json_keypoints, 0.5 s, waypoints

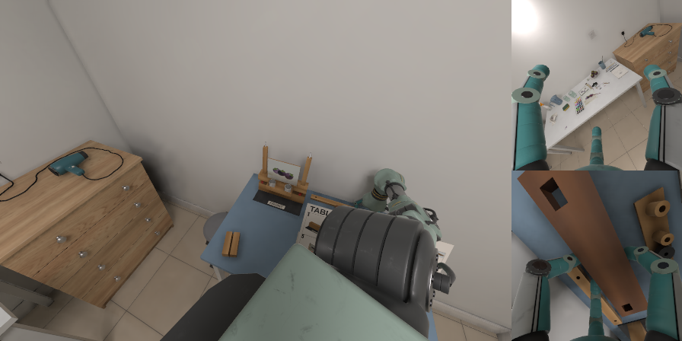R 35 -764 49, 0 0 -100, 65 76 0, 60, tips 0 -32 146, 44 26 147, -27 13 145. L 215 591 670, 95 9 -30, 8 -100 -4, 142, tips 0 82 147, 71 -41 147, -71 -41 147. Base. Head -48 43. Camera 77 -64 793, 49 -55 -68, -74 -67 0
{"right": {"points": [35.5, -763.6, 168.8, 9.2, -794.0, 48.9, 61.3, -733.4, 48.7], "thumb": [0.0, -32.1, 145.8], "index": [44.1, 26.3, 146.7], "middle": [-27.4, 13.5, 144.9]}, "left": {"points": [100.8, 581.2, 706.2, 221.0, 510.7, 666.9, 208.4, 672.2, 673.0], "thumb": [0.0, 82.0, 146.6], "index": [71.1, -41.0, 146.5], "middle": [-71.1, -41.0, 146.5]}, "base": [0.0, 0.0, 0.000], "head": [-0.839, 0.746]}

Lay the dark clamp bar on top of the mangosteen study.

{"right": {"points": [35.0, -763.0, 184.2, 13.9, -787.1, 64.1, 55.8, -738.5, 64.2], "thumb": [0.0, -23.6, 142.7], "index": [24.2, 14.2, 143.7], "middle": [-17.5, 11.7, 141.7]}, "left": {"points": [100.6, 581.5, 706.1, 220.9, 511.0, 666.8, 208.2, 672.5, 672.8]}, "base": [0.1, 0.0, 0.000], "head": [-0.837, 0.745]}
